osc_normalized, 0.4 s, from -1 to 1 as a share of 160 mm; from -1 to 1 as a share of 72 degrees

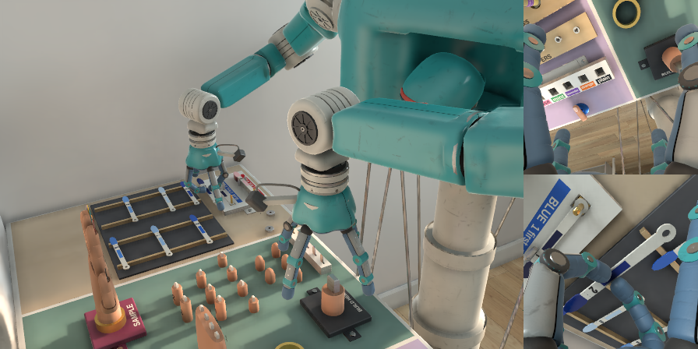R 144 -547 50, -1 -2 -100, 94 -35 0, 5, tips 0 -9 111, 87 0 116, 0 9 111, -87 0 116. L 350 -46 211, 0 0 -100, 0 -100 0, 126, tips 0 73 123, 73 0 123, 0 -73 123, -73 0 123. Base. Camera 817 310 666, -62 -62 -47, -69 72 -4

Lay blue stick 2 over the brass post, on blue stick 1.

[-0.336, -0.104, -0.030, -0.006, 0.004, 0.006, 1.00, 0.000, 0.000, 0.000, 0.000, 0.000, 0.000, 0.000, 0.000, 0.000, -0.003, 0.000, -0.006, 0.000, 0.000, 0.000, 0.000, 0.000, 0.000, -1.00, 0.000, 0.000, 0.000, 0.000, 0.000, 0.000, 0.000, 0.000, 0.000, 0.000, 0.000, 0.000, 0.000, 0.000, 0.000]
